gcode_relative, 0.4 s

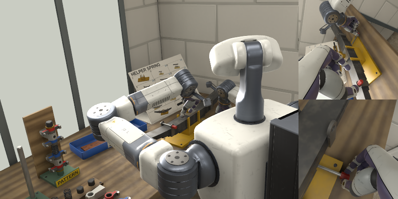R 639 -416 822, 20 40 -89, 27 -90 -34, 1, tips 15 35 124, 16 58 125, 7 44 66, -9 40 58, -21 40 53. L 500 -132 1016, 44 13 -89, -29 96 0, 22, tips 15 -21 125, 15 -73 126, 7 -44 74, -10 -40 66, -22 -39 59. Base. Camera -501 608 1598, 80 -46 -38, -52 -85 -9

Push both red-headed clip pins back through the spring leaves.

T1 G91 G1 X-17.9 Y-5.3 Z11.2 A-7.1 B-2.8 C-0.3 S0.0
T1 M100 (middle) 0.1 1.1 -2.1
T1 M100 (ring) -0.4 0.9 -1.2
T1 M100 (little) -0.1 0.3 -1.1
T2 G91 G1 X0.0 Y0.0 Z0.0 A0.0 B0.0 C0.0 S21.6
